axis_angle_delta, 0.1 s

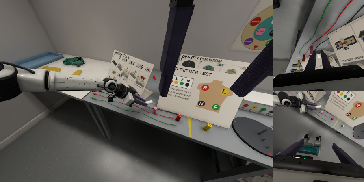R 281 -119 412, 0 0 -100, 0 -100 0, 128. L 540 -50 78, 21 -68 -71, 96 29 0, 20. Base. Head 0 41. Camera 154 0 516, 75 0 -66, 0 -100 0

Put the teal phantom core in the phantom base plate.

right position: 0.0 0.0 0.0
left position: -2.1 2.0 3.6; rotation: 0.32 0.00 -0.95 1.6; gripper: 0.9
base: 0.0 0.0 0.0
head: -0.1 0.1
